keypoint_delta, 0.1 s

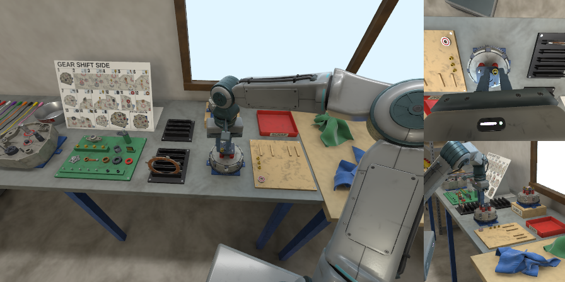R 38 501 444, -1 100 0, -100 -1 -5, 21. Base. Head 21 46. Camera 617, 0 72 69, 100 0 0

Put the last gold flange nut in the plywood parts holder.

R499500499500500495500500505 E499500
